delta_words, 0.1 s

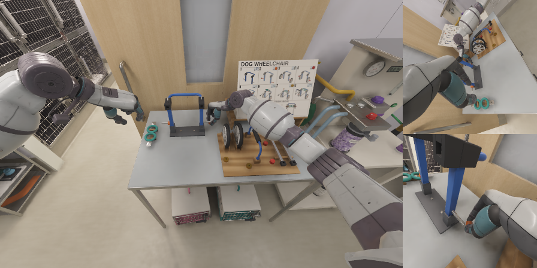R 57 610 675, -24 96 -11, -55 -5 84, 0, tips 21 44 153, 24 71 155, 9 54 85. L -267 374 426, -13 94 31, -92 0 -38, 16, tips 22 -32 153, 23 -84 155, 9 -54 93. Head -3 47. Camera 1536, 0 73 68, 100 0 0

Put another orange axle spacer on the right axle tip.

R right 5 up 22 away 2 tipaway 0t501508498i501492498m500500497 L right 0 open 1t500500500i500500500m499500500
